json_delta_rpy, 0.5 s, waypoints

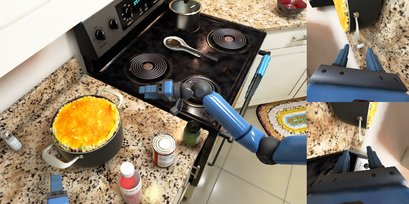R 755 10 1212, 76 59 -29, -2 46 89, 48. L 627 448 1226, 88 -23 -41, -28 43 -86, 48. Camera 259 383 1908, 49 -41 -77, -65 -76 0

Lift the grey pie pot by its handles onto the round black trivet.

{"done": true}
